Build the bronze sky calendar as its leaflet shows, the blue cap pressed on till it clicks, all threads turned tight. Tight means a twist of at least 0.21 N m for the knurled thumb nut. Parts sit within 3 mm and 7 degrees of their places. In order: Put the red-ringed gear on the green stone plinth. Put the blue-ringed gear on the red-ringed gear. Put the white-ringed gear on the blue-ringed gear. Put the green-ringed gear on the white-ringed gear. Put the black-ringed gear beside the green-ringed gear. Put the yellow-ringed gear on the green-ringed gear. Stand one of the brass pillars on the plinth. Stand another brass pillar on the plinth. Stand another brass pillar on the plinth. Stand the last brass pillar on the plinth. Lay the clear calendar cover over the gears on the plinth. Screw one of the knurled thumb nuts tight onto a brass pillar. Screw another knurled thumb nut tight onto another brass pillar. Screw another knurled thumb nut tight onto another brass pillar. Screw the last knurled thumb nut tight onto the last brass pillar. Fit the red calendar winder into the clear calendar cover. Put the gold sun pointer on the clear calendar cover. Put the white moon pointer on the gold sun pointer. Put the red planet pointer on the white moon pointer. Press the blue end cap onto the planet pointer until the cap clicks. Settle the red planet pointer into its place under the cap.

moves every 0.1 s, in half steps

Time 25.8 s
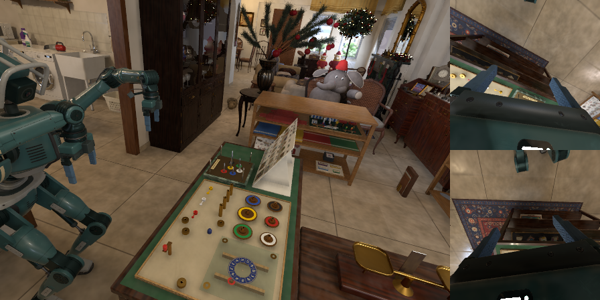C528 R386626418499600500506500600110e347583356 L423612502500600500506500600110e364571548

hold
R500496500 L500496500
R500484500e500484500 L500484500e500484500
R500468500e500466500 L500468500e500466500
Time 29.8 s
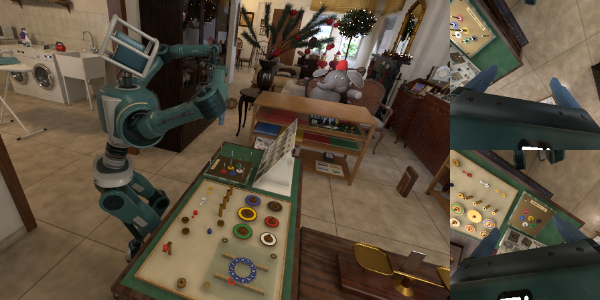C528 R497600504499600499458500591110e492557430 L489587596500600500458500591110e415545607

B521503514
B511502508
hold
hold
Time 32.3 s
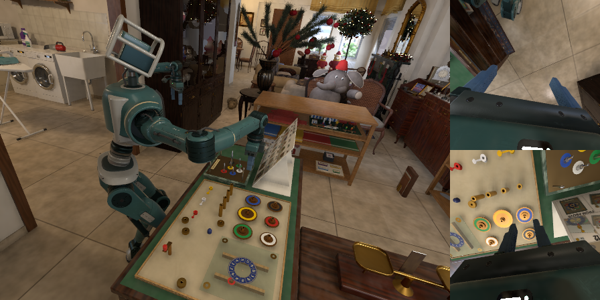C528 R539636459499600500535500594034e487584404 L430618617501600500447501585110e358581634

R549548431500536500500 L458520512
R554550427500538500500 L477510507
R555552426500538500500 L488504504
R556554424500536500500 L493502503
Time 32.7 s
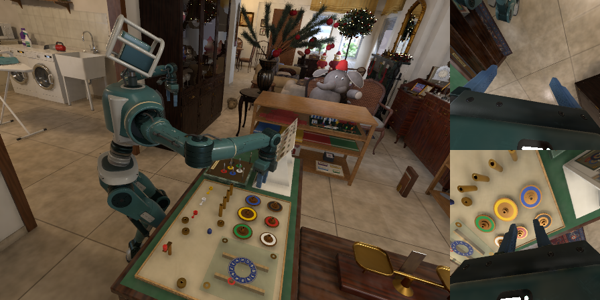C528 R550647443499600500560500580034e487587403 L423621619500600500447500585110e352589633

R556556424499532497500e513500513
R554558427499528497500e517500518
R545558441501524498500e524512522 L500500500
R534560455500518500500
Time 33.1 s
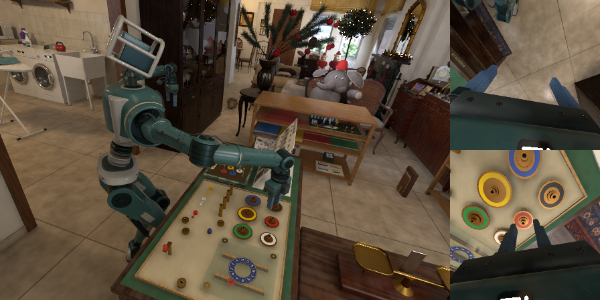C528 R561660427500600500576500564034e491589407 L423621619500600500447500585110e352589633

R519544476
R506526494498502499500
R502514501
hold
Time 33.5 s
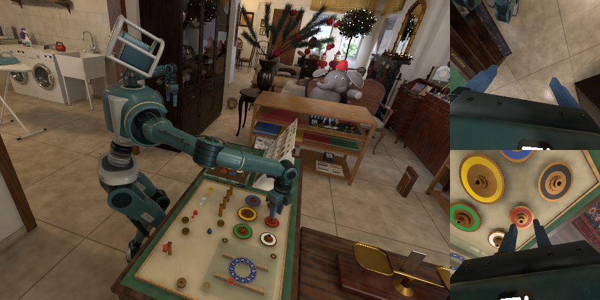C528 R564667424500600500579500561034e493591409 L423621619500600500447500585110e352589633

R502502501
hold
hold
R499500502
hold
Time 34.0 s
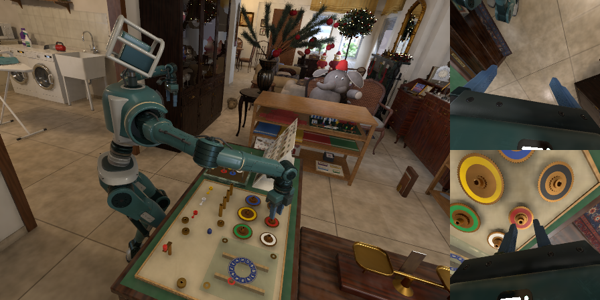C528 R564667424500600500579500561034e493591409 L423621619500600500447500585110e352589633

hold
hold
R498506499
R494510499
R489518498503502499500
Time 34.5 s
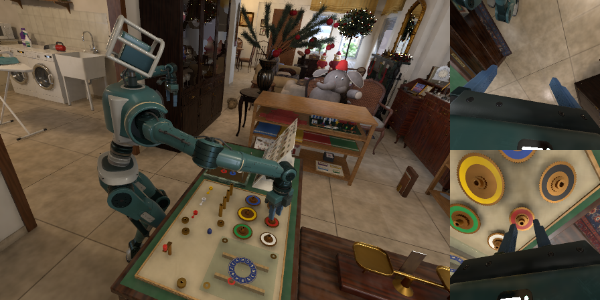C528 R563669424500600500579500561034e493591409 L423621619500600500447500585110e352589633

R488524497
R492522498
R496514500
hold
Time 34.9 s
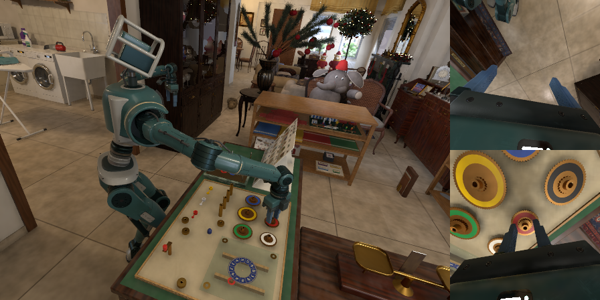C528 R561673423500600501579499561034e492592408 L423621619500600500447500585110e352589633

R500502500
hold
hold
R500500500500500500466
hold
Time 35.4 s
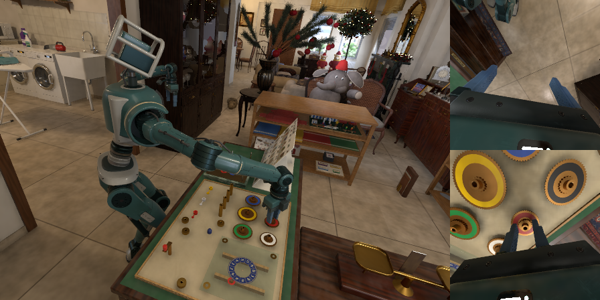C528 R561673423500600501579499561025e492592408 L423621619500600500447500585110e352589633

hold
hold
hold
hold
R500498500
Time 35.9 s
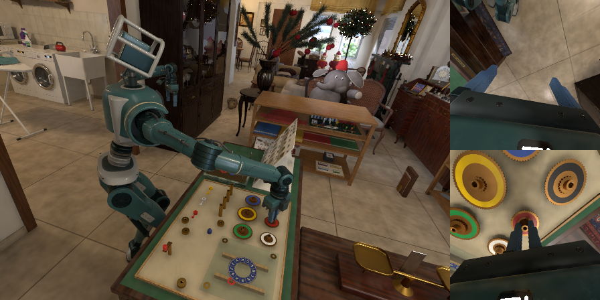C528 R561673423500600501579499561013e492592408 L423621619500600500447500585110e352589633

R500488500
R500474500
R498452503500502500500
R494434510500504500500
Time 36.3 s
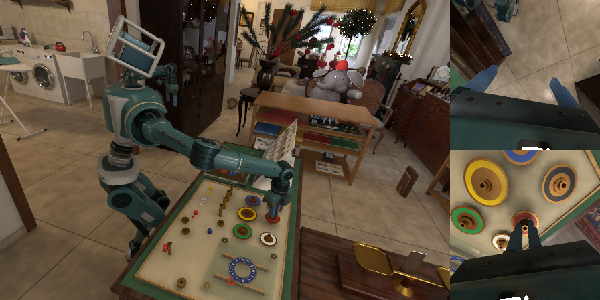C528 R561665424500600501580499560013e491591407 L423621619500600500447500585110e352589633

R482426529500508500500
R470426552500514500500
R459446571499516502500
R452468583499518502500e493486496
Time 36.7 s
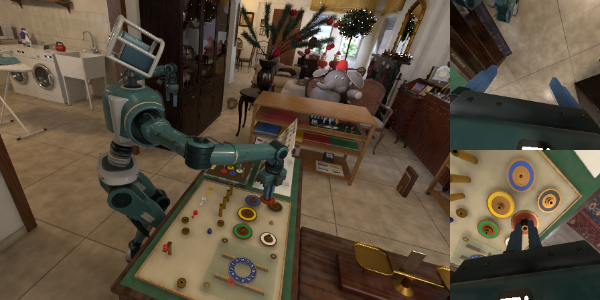C528 R554652436500600500586500551013e487588403 L423621619500600500447500585110e352589633

R450484589502520501500
R448490593502522501500
R447496592502524501500
R445498593502524501500
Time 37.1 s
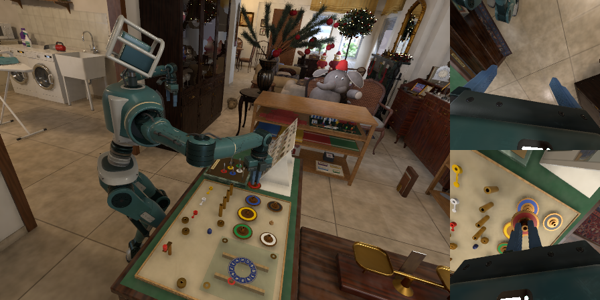C528 R542650456501600500593499536013e487587404 L423621619500600500447500585110e352589633

R447496594502524501500
R447496594502524501500e529480534
R448496593502524501500
R449496591500524500500
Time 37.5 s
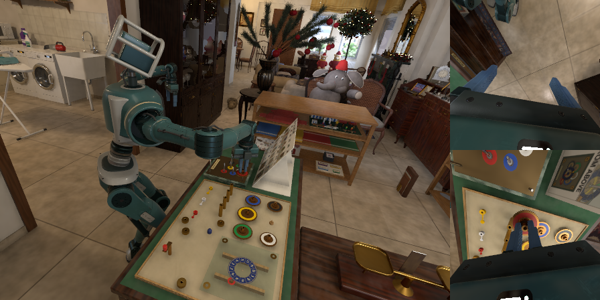C528 R530649477501600500598499518013e493583410 L423621619500600500447500585110e352589633

R447496592500522500500
R448496593502522501500
R447498592502520501500e535476566
R449504588502516501500e533478572
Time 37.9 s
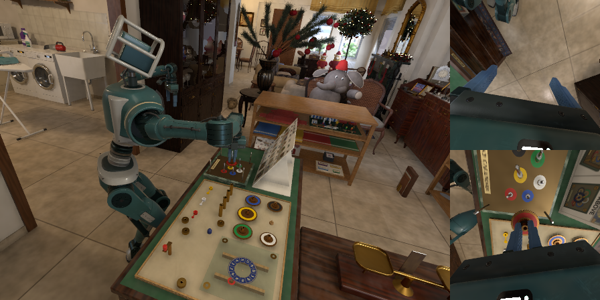C528 R519649497501600500600499503013e501579423 L423621619500600500447500585110e352589633

R455514578502514501500e529488567
R465522561500510500500
R481522535500506500500
R495518511
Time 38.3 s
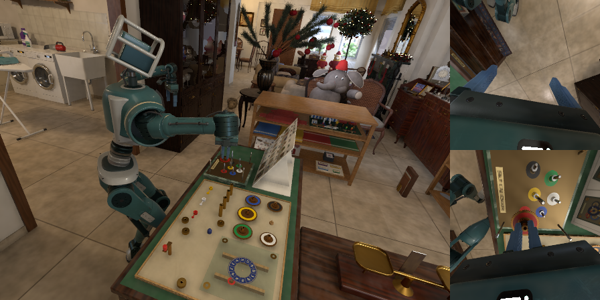C528 R512654508501600500600499496013e506577436 L423621619500600500447500585110e352589633

R500512500
R501506498
R500504500
hold
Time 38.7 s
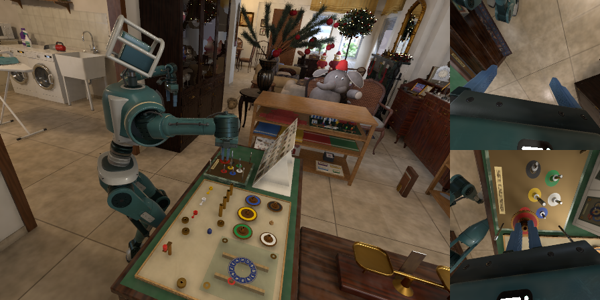C528 R512655508501600500600499496013e506578436 L423621619500600500447500585110e352589633

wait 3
R500500500
R501504503
R502510504
R501510503
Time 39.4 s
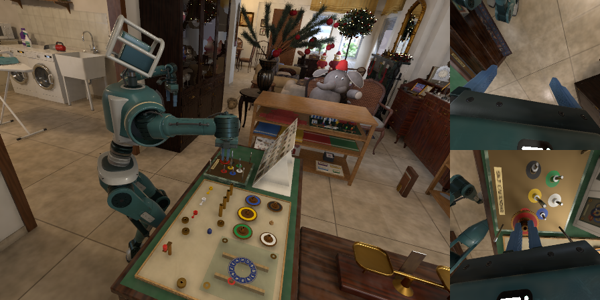C528 R513657508501600500600499496013e507579437 L423621619500600500447500585110e352589633

R499508502
R500508500
R500510500
R500510500
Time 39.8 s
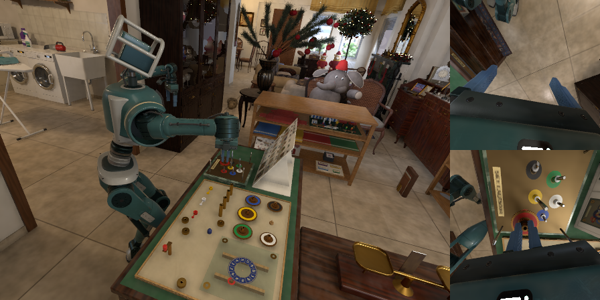C528 R513659509501600500600499496013e507580437 L423621619500600500447500585110e352589633

R500508500
R500506500501500503500
hold
R500500500500500500500
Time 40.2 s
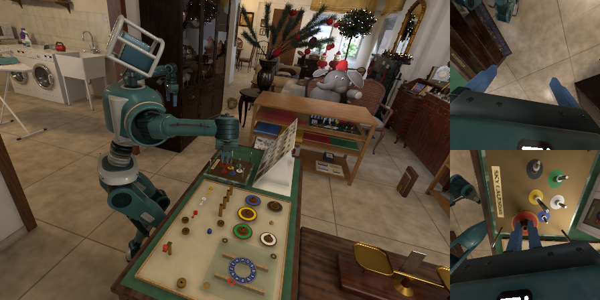C528 R513660509500600500600500496013e507581437 L423621619500600500447500585110e352589633

R500498500
hold
hold
R500506500
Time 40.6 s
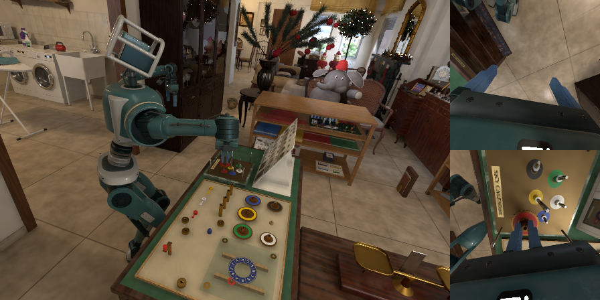C528 R513660509500600500600500496013e507581438 L423621619500600500447500585110e352589633

R500516500
R500528500
R500536500
R500532500
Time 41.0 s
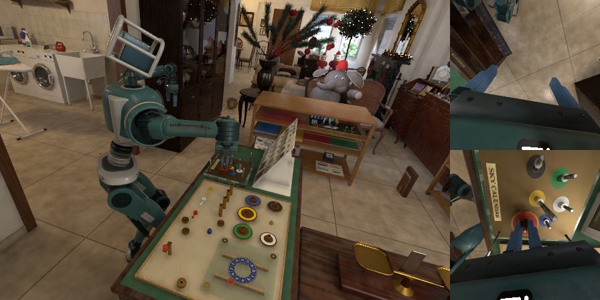C528 R513667509500600500600500496013e508583439 L423621619500600500447500585110e352589633

R500524500
R500514500
R500508500
R500504500
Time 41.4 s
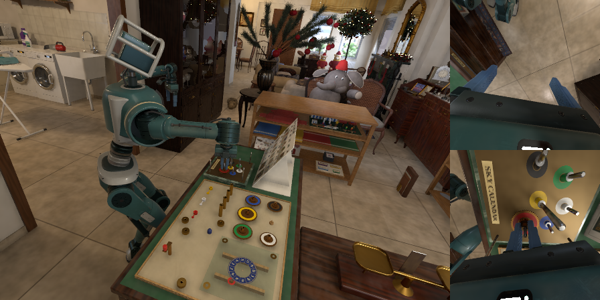C528 R513670509500600500600500496013e508585439 L423621619500600500447500585110e352589633

hold
hold
R500500500
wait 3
R500500500500500500521
hold
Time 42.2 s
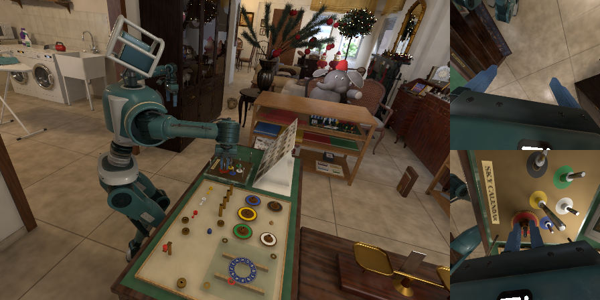C528 R513670509500600500600500496023e508585439 L423621619500600500447500585110e352589633

hold
hold
R500496500
R500488500
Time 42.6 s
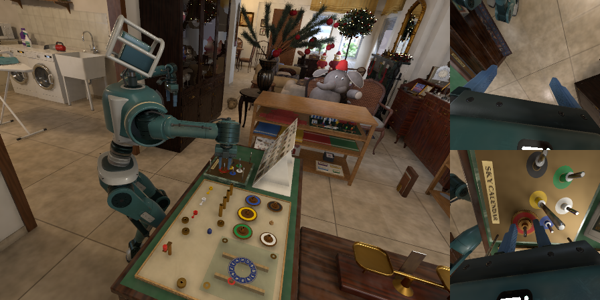C528 R513669509500600500600500496034e508585439 L423621619500600500447500585110e352589633

R498472499
R498450499
R506432490
R519426469500498500500
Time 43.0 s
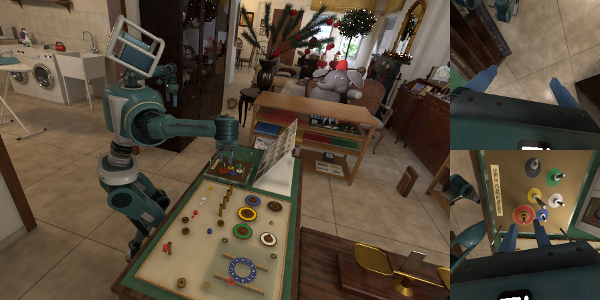C528 R514657507500600500600500496034e507581436 L423621619500600500447500585110e352589633

R534434448500496500500
R545456429500494500500
R554478418498492499500e469502436
R558492413497492501500e469506444
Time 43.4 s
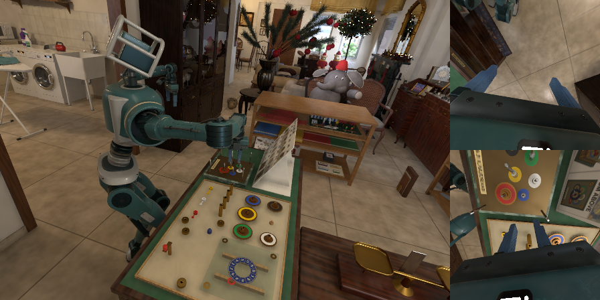C528 R524649491500600500600500501034e501580422 L423621619500600500447500585110e352589633

R558498413499492502500e470512449
R556500412500492500500
R558502413498492499500
R558508413498492499500
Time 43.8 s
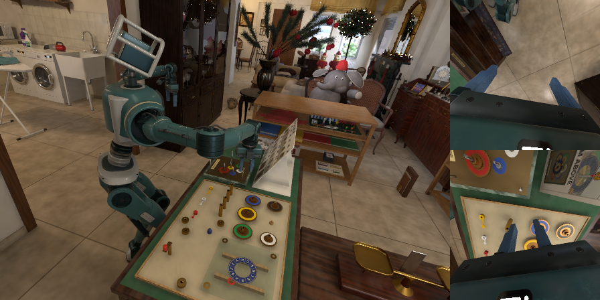C528 R537649472500600500600500508034e494583412 L423621619500600500447500585110e352589633

R555520417498492499500
R549540424498494499500
R541558441500494500500
R526568462
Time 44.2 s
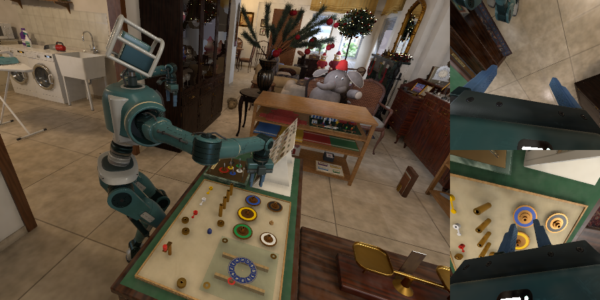C528 R547659457499600500599501512034e492587408 L423621619500600500447500585110e352589633

R513560482499498497500e506508506
R503540495499498497500
R500522500
R499512502
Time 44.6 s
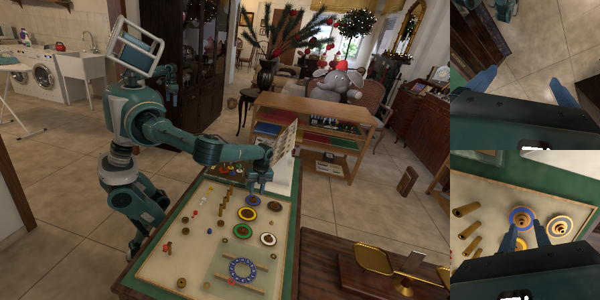C528 R548667455500600500599500514034e493589409 L423621619500600500447500585110e352589633

hold
R500502500
hold
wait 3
R498504499
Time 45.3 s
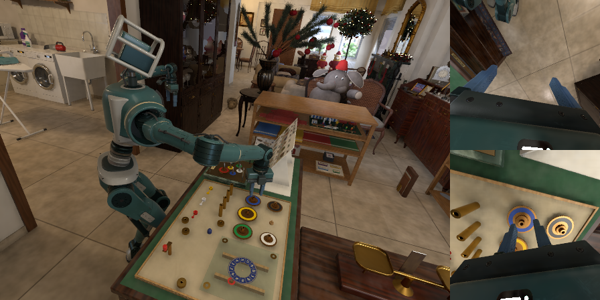C528 R548667455500600500599500514034e493589409 L423621619500600500447500585110e352589633

R496510500
R492518498
R490524497
R494522499
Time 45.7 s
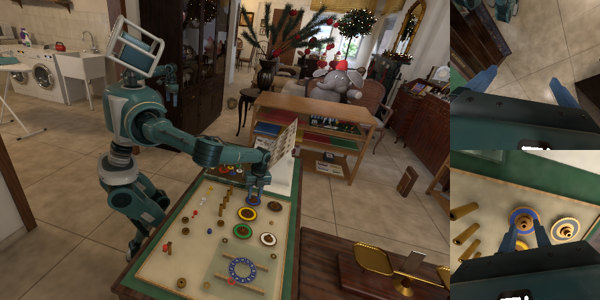C528 R546672455500600500599500514034e493590409 L423621619500600500447500585110e352589633

R497514501
R500506500
hold
hold
hold
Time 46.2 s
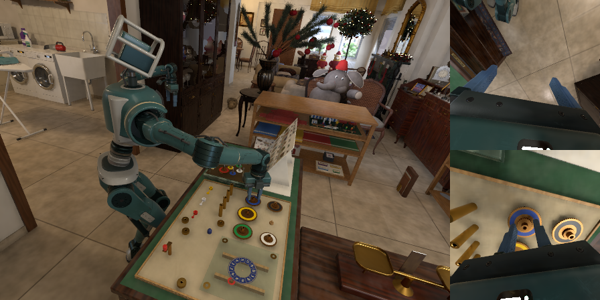C528 R546673455500600500599500514034e493590409 L423621619500600500447500585110e352589633

R500500500501500503466
hold
R499500502500500500500
hold
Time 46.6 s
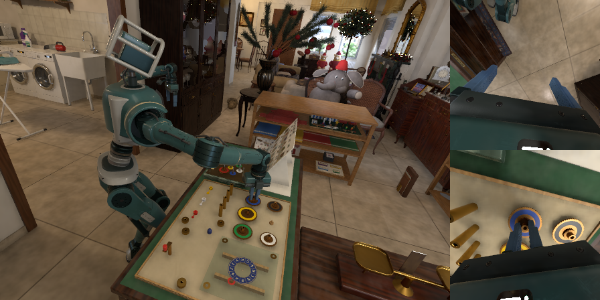C528 R546673455499600500599501514013e493590409 L423621619500600500447500585110e352589633

hold
hold
R501494498
R501482498
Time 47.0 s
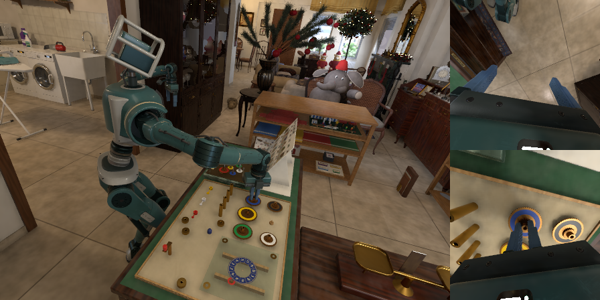C528 R546672455499600500599501514013e493590409 L423621619500600500447500585110e352589633

R499462502
R498440503
R495418511
R489406526
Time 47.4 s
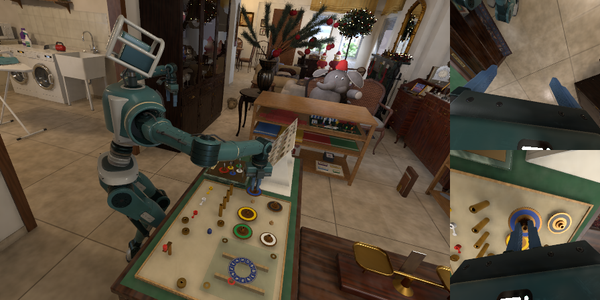C528 R545658457500600500599500513013e491588407 L423621619500600500447500585110e352589633

R481414547e505470510
R471432571
R463454588
R458476596
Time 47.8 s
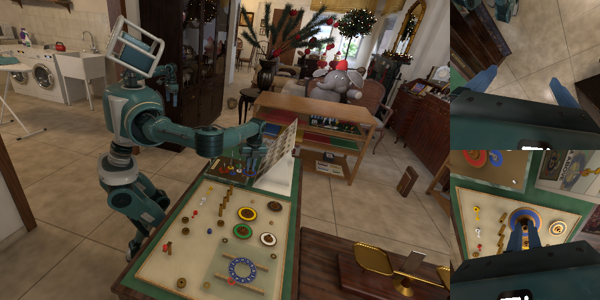C528 R538645473500600500599500513013e493582411 L423621619500600500447500585110e352589633

R458492599498500499500
R457500601
R457510601e536482564
R461522595502500501500e534486567
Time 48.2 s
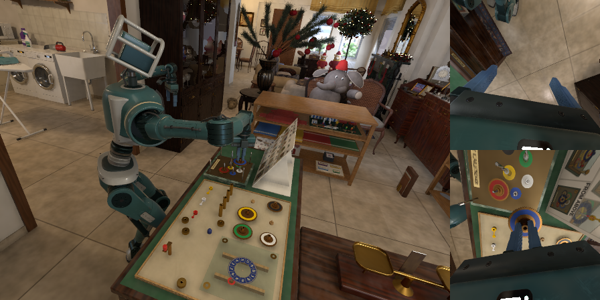C528 R529646495500600499599500513013e501578424 L423621619500600500447500585110e352589633

R467540578
R477556554
R487554529
R495538511
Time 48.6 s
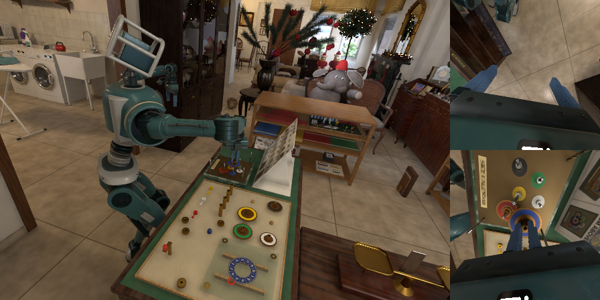C528 R524657505500600499599500513013e506581435 L423621619500600500447500585110e352589633

R501520503
R501510498
hold
R500500500
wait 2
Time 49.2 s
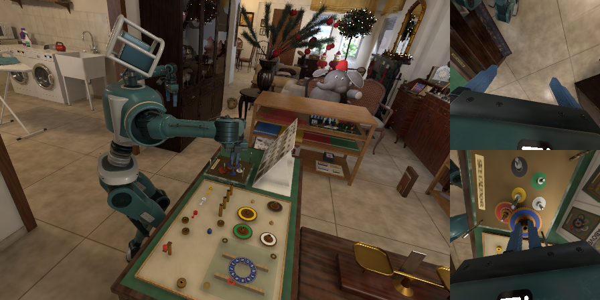C528 R524659505500600499599500513013e507582436 L423621619500600500447500585110e352589633

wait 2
R500500500
R501506498
R501510498501500503500
R500510500
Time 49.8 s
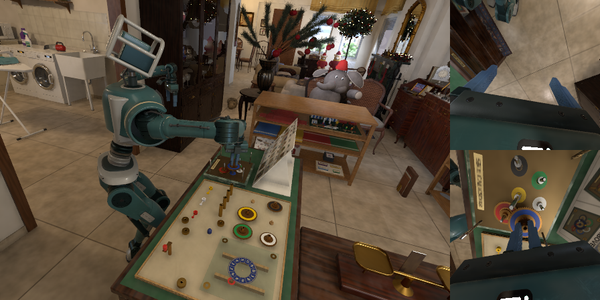C528 R524661505499600500599501513013e507583436 L423621619500600500447500585110e352589633

R500508500
R500508500
R500510500
R500510500
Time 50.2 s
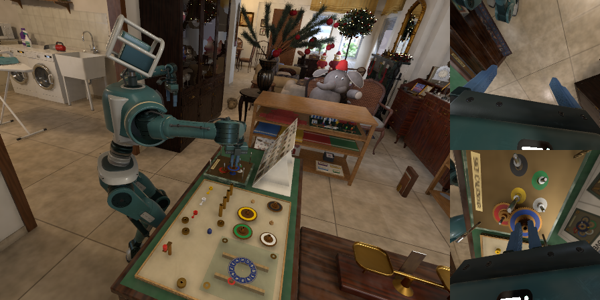C528 R524663505499600500599501513013e507584436 L423621619500600500447500585110e352589633

R500510500
R500508500
R500508500
R499510502
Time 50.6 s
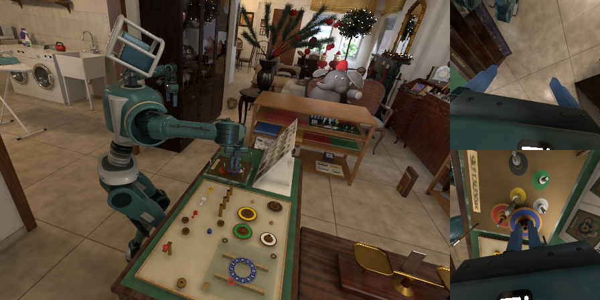C528 R524665505499600500599501513013e507585436 L423621619500600500447500585110e352589633

R499510502
R500510500
R500510500
R500510500
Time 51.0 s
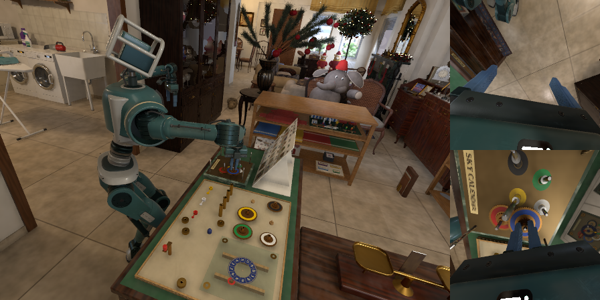C528 R524668505499600500599501513013e508586437 L423621619500600500447500585110e352589633

R500506500
hold
hold
R500502500500500500521
hold
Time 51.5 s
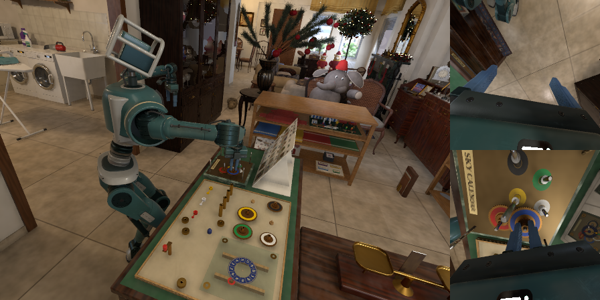C528 R524668505499600500599501513019e508586437 L423621619500600500447500585110e352589633

hold
hold
hold
hold
R500494500
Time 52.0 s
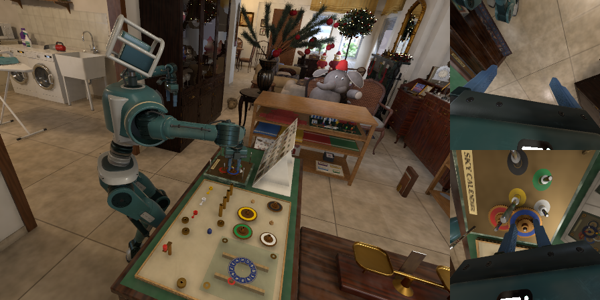C528 R524668505499600500599501513034e508586437 L423621619500600500447500585110e352589633

R500482500
R500462496e495480492
R502440489e490468482
R509430470500498500500
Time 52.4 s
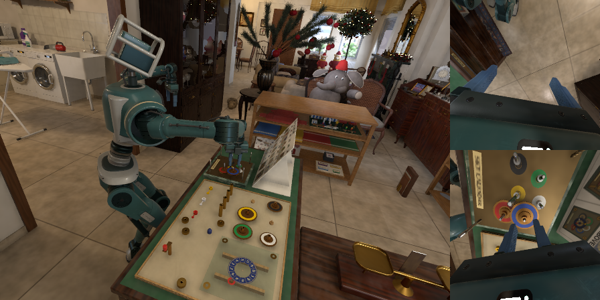C528 R525658503499600500599501514034e507582435 L423621619500600500447500585110e352589633

R518432440500496500500
R525448417500496500500
R529470403500496500500
R530488397498496499500
